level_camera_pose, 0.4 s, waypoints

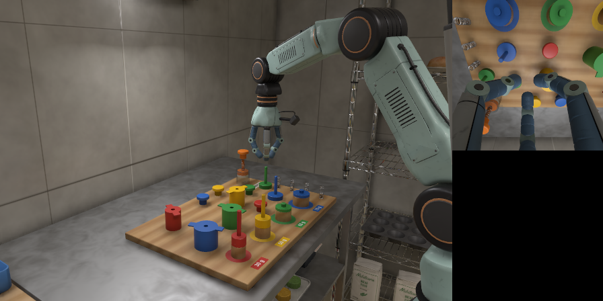R 121 295 1042, 1 100 -1, -90 0 -44, 21, tips 0 -19 146, 16 9 146, -16 9 146. Base. Camera 477, 0 26 97, 100 0 0
R530574510501600499410500456021t500500500i500500500m500500500 B500500500

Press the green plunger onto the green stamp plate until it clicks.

R535584542500600500410500456021i499500500
